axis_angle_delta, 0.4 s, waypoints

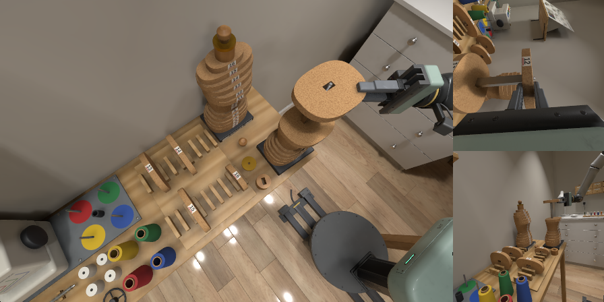R 550 65 375, 62 78 0, 0 0 100, 19. Base. Camera 505 450 756, 28 -19 -94, -61 -79 -2

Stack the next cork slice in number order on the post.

position: 0.0 0.0 -7.4; rotation: 0.61 0.62 -0.49 0.1; gripper: 0.0
